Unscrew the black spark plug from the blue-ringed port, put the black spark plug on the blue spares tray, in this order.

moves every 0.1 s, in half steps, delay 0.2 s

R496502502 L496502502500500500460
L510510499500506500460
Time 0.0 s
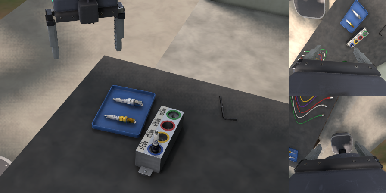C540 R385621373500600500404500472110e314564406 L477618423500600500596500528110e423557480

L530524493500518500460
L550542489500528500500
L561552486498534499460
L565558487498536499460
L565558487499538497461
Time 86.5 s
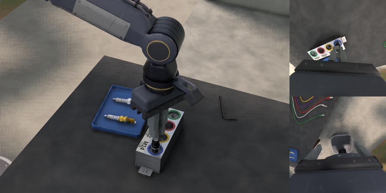C540 R385621373500600500404500472110e314563406 L512663414500600499437499422009e441580433

L500496504501494498500
hold
L500496504500500500510
L498498506500500500509
L498502506501506498500
L500502504501546498500
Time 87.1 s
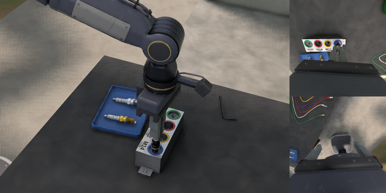C540 R385621373500600500404500472110e314563406 L512663414500600499454499411009e441580432

L499502502500588500500
L499500502500608500500
L499500502500614500500
L497500501500612500500
L497500501500614500500
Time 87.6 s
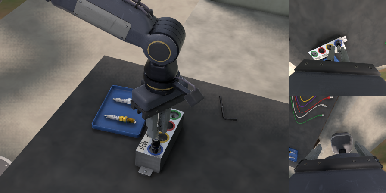C540 R385621373500600500404500472110e314563406 L513663415500600500410500456018e443579437

L496500502498612499500
L497500501498612499500
L497500501500614500500
L499500502500614500500
L497500501500612500500
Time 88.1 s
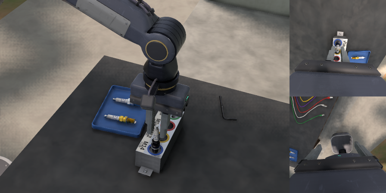C540 R385621373500600500404500472110e314563406 L513663415500600500417500556018e446577443

L497500501500614500500
L497500501500612500500
L498500503500612500500
L496500502498612499500
L497500501498614499500
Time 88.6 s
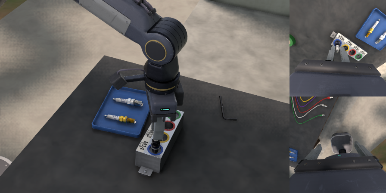C540 R385621373500600500404500472110e314563406 L513663415500600500508500600018e448577449

L497500501500614500500
L499500502501612498500
L497500501501612498500
L496500502500614500500
L496500502500612500500
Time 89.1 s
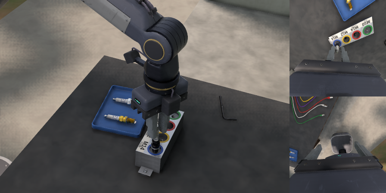C540 R385621373500600500404500472110e314563406 L513663415500600500590500543018e451578454

L497500501500612500500
L497500501500612500500
L499502502500612500500
L499502502498614499500
L497500501498612499500
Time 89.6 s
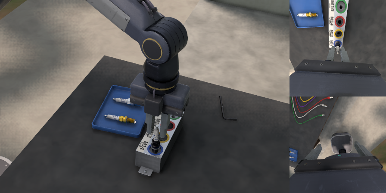C540 R385621373500600500404500472110e314563406 L513663415500600500583500444018e453579458

L497500501500612500500
L497500501500614500500
L497502501500614500500
L498500503498606499500
L498500503498566499500
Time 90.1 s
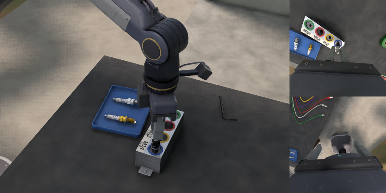C540 R385621373500600500404500472110e314563406 L513663415500600500493500400018e456580462

L497500501500524500500
L497500501
L497500501500500500482
hold
hold
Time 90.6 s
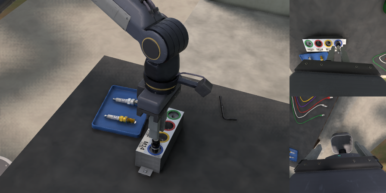C540 R385621373500600500404500472110e314563406 L513663415500600500454500411018e456581463

hold
hold
hold
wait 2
L500500504501452498500
L500498504501406498500
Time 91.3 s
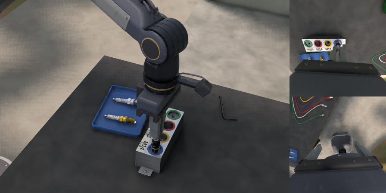C540 R385621373500600500404500472110e314563406 L512663414499600500454500411009e456581463

L500498504501388498500
L500496504500386500500
L500496504500384500500
L500494504500386500500
L500494504503386499500
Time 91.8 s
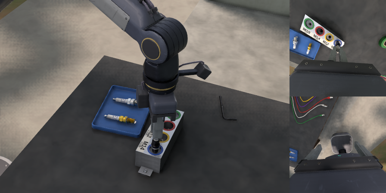C540 R385621373500600500404500472110e314563406 L512663414500600499536500407009e454579460

L500494504503386499500
L500494504501384498500
L500494504500384500500
L500494504500386500500
L500494504500386500500
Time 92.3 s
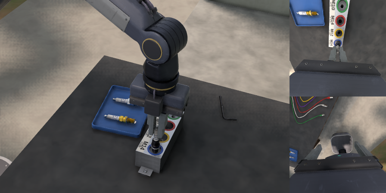C540 R385621373500600500404500472110e314563406 L512663414500600500599500485009e451578455

L500494504503386499500
L500494504502386501500
L500494504500384500500
L500494504501386498500
L500494504501386498500
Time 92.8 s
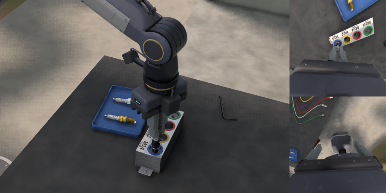C540 R385621373500600500404500472110e314563406 L512663414500600500562501578009e449577451

L500496504500384500500
L500496504500386500500
L500496504500384500500
L500496504500384500500
L500496504500384500500
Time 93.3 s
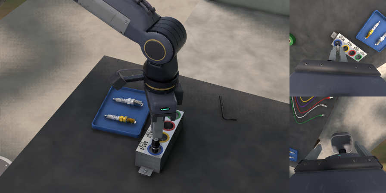C540 R385621373500600500404500472110e314563406 L512663414500600500465500594009e446577445

L500496504501386498500
L500496504503384499500
L501496506502384501500
L500496504500386500500
L501496506501384498500
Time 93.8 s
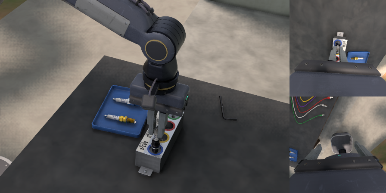C540 R385621373500600500404500472110e314563406 L512663414500600500401500516009e444578440

L500496504501386498500
L500496504501386498500
L501496506502390501500
L501496506502430501500
L501496506501474498500
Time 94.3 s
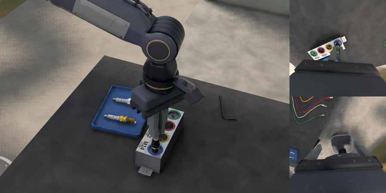C540 R385621373500600500404500472110e314563406 L512663414500600499436499423009e441580433

hold
hold
L500498504501498498510
L500500504501506498509
L500502504501546498500
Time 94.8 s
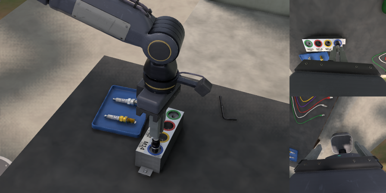C540 R385621373500600500404500472110e314563406 L512663414500600500454500411009e440580432

L499502502500588500500
L499502502500610500500
L499500502498612499500
L497500501498612499500
L497500501500614500500
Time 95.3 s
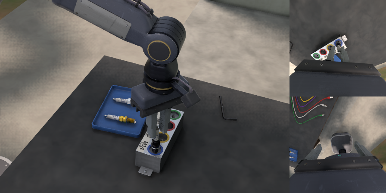C540 R385621373500600500404500472110e314563406 L513663415500600500406500466018e443579437

L497500501500612500500
L497500501500610500500
L496500502500612500500
L496500502500614500500
L497500501500612500500
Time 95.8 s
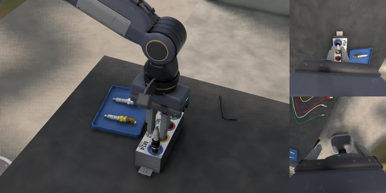C540 R385621373500600500404500472110e314563406 L513663415500600500424500565018e446577443

L497500501498614499500
L499500502498612499500
L498500503500612500500
L497500501500614500500
L497500501500612500500
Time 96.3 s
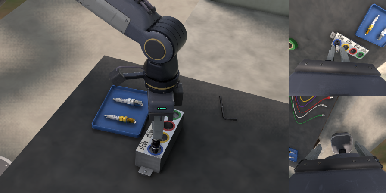C540 R385621373500600500404500472110e314563406 L513663415500600500518500598018e448577449

L497500501501610498500
L497500501501612498500
L497500501500616500500
L498500503500614500500
L498500503500612500500
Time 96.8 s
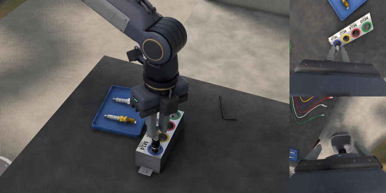C540 R385621373500600500404500472110e314563406 L513663415500600500594500533018e451578454

L497500501500612500500
L497500501498612499500
L497502501498614499500
L499500502500616500500
L497500501500612500500
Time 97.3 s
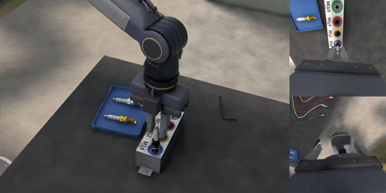C540 R385621373500600500404500472110e314563406 L513663415500600500576500435018e453578458

L497500501500614500500
L496500502500612500500
L497502501500610500500
L497502501498604499500
L499500502498566499500
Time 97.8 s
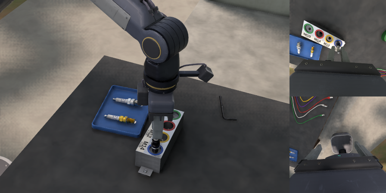C540 R385621373500600500404500472110e314563406 L513663415500600500482500402018e456580462

L499498502500524500500
hold
L497502501500500500482
hold
hold
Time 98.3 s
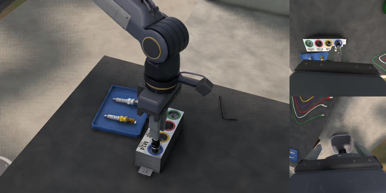C540 R385621373500600500404500472110e314563406 L513663415500600500454500411018e456581463

hold
hold
hold
hold
hold
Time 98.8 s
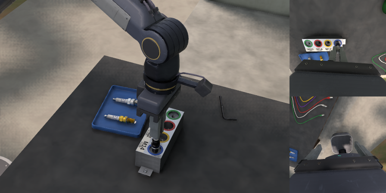C540 R385621373500600500404500472110e314563406 L512663414499600500454500411009e456581463

L500498504501454498500
L500498504501406498500
L500496504501386498500
L500496504501388498500
L500494504500386500500
L500494504500386500500
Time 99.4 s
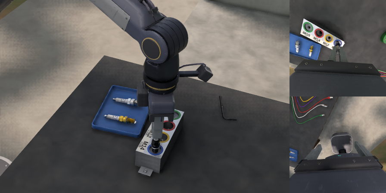C540 R385621373500600500404500472110e314563406 L512663414500600500526500404009e454579460

L500494504501384498500
L500494504501384498500
L500494504500386500500
L500494504500384500500
L500494504502384501500
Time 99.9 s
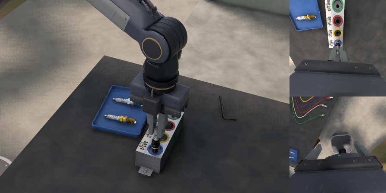C540 R385621373500600500404500472110e314563406 L512663414500600499597500474009e452578456

L500494504502384501500
L500494504503384499500
L500494504501386498500
L500494504500388500500
L500494504500386500500
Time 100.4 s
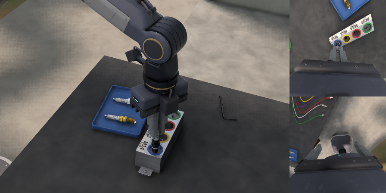C540 R385621373500600500404500472110e314563406 L512663414500600500571500571009e449577452

L501494506500386500500
L501494506500384500500e490496489
L501494506501384498500
L501494506501386498500
L501494506500386500500
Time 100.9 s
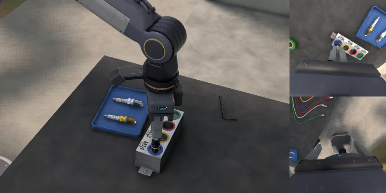C540 R385621373500600500404500472110e314563406 L512663414500600500474500596009e447577447

L501494506500384500500
L501494506501386498500
L501494506503386499500
L501494506503384499500
L500494507501384498500
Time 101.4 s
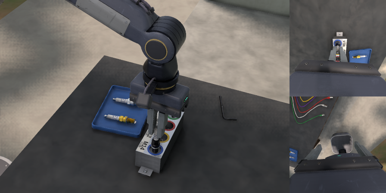C540 R385621373500600500404500472110e314563406 L512663414500600500404500527009e444577442

L500494507501384498500
L500494507500384500500
L500494507500384500500
L498494506503394499500
L498494506503432499500
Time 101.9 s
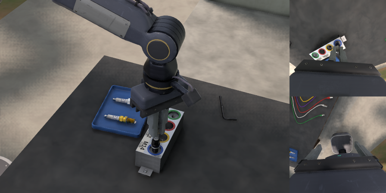C540 R385621373500600500404500472110e314563406 L512663414500600499430499429009e442579436

hold
hold
hold
L500498504500498500510
L500500504500506500509
L498500506500546500500
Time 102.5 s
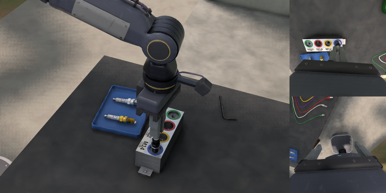C540 R385621373500600500404500472110e314563406 L512663414500600500454500411009e441579433

L498500506501588498500
L500500504501608498500
L498500499500616500500
L499500502500612500500
L497500501500614500500
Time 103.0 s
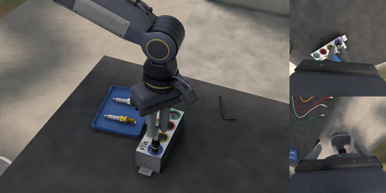C540 R385621373500600500404500472110e314563406 L513663415500600500406500466018e443578438

L497500501500614500500
L497500501500612500500
L497500501500612500500
L496500502500614500500
L498500503500612500500
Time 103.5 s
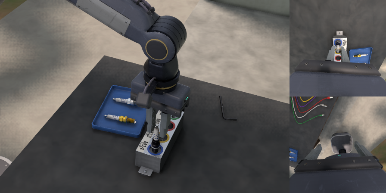C540 R385621373500600500404500472110e314563406 L513663415500600500424500565018e446577444

L497500501500610500500
L497500501500614500500
L497500501500612500500
L497500501500614500500
L497500501500614500500
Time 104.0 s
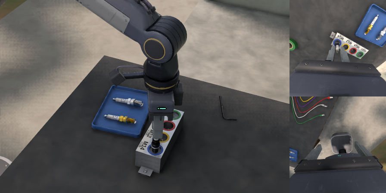C540 R385621373500600500404500472110e314563406 L513663415500600500518500598018e448577449

L498500503500612500500
L498500503500614500500
L497500501500614500500
L497500501500614500500
L497500501500614500500
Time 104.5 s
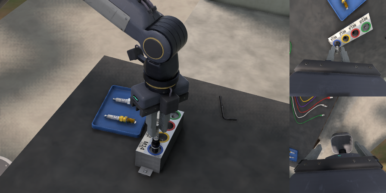C540 R385621373500600500404500472110e314563406 L513663415500600500594500534018e451578454

L499502502498612499500
L497502501498614499500
L497500501500610500500
L497500501500614500500
L499500502500614500500
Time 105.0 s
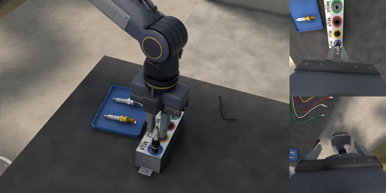C540 R385621373500600500404500472110e314563406 L513663415500600500577500436018e453579458

L496500502500614500500
L496500502500614500500
L497502501498612499500
L497500501498604499500
L497500501500564500500
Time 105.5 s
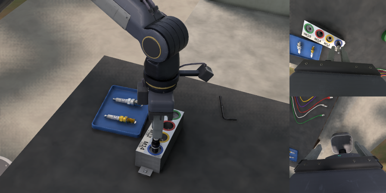C540 R385621373500600500404500472110e314563406 L513663415500600500481500402018e456580462

L499500502500524500500
hold
L497500501498500499482
hold
hold
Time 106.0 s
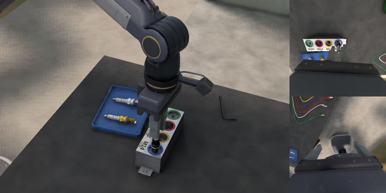C540 R385621373500600500404500472110e314563406 L513663415500600500454500411018e456581463

hold
hold
hold
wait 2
L500500504501452498500
L500498504503406499500
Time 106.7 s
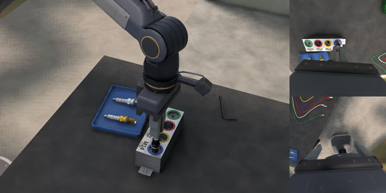C540 R385621373500600500404500472110e314563406 L512663414500600499454499411009e456581463

L500498504502388501500
L500496504500386500500
L500496504501382498500
L500494504501386498500
L500494504500386500500
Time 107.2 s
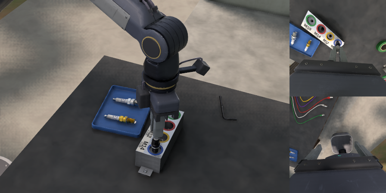C540 R385621373500600500404500472110e314563406 L512663414500600500546500411009e454579460

L500494504500386500500
L500494504500384500500
L500494504503386499500
L500494504503388499500
L500494504500388500500
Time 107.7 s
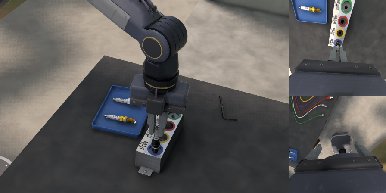C540 R385621373500600500404500472110e314563406 L512662414500600500600500496009e451578456

L500494504500386500500
L500494504500384500500
L500494504500384500500
L500494504502384501500
L500494504502384501500
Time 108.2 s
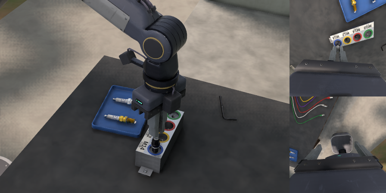C540 R385621373500600500404500472110e314563406 L512662414500600499555501584009e449577451

L500494504501386498500
L500494504501386498500
L500494504500384500500
L500494504500384500500
L500494504501384498500
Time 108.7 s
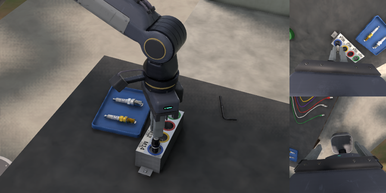C540 R385621373500600500404500472110e314563406 L512662414500600500455500589009e446577446

L500494504501386498500
L501494506500386500500e491498487
L500494504500386500500
L498494506501386498500
L500494504503386499500
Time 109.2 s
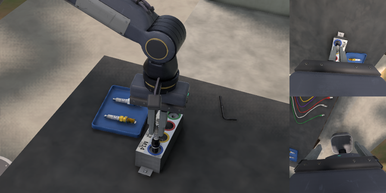C540 R385621373500600500404500472110e314563406 L512662414500600499400500505009e444577441

L500494504502386501500
L500494504500384500500
L500496504501392498500
L500496504501432498500
L500496504501472498500
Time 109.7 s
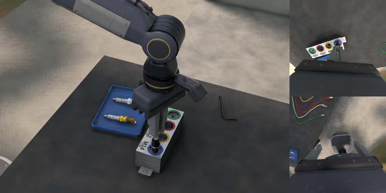C540 R385621373500600500404500472110e314563406 L512662414500600500443499418009e441579435

hold
hold
L500496504500500500510
L500496504500500500509
hold
L500496504
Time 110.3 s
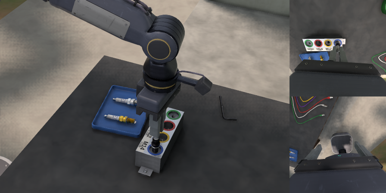C540 R385621373500600500404500472110e314563406 L512662414500600500454500411011e441579434

L498500503500506500500
L497502501500546500500
L497500501500588500500
L497500501500608500500
L497500501501610498500
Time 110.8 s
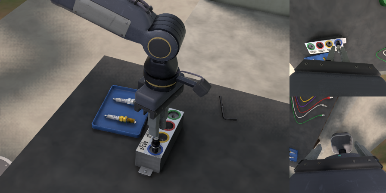C540 R385621373500600500404500472110e314563406 L513662415500600500428500431018e442578436

L497500501498610499500
L498502503500612500500
L498502503500612500500
L497500501500610500500
L497500501500612500500
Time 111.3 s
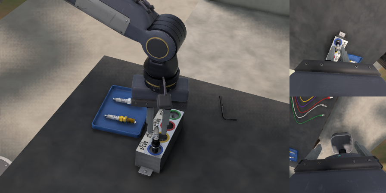C540 R385621373500600500404500472110e314563406 L513662415500600500403500526018e445577442

L497500501500610500500
L497500501498612499500
L497500501498612499500
L497502501500610500500
L497502501500608500500
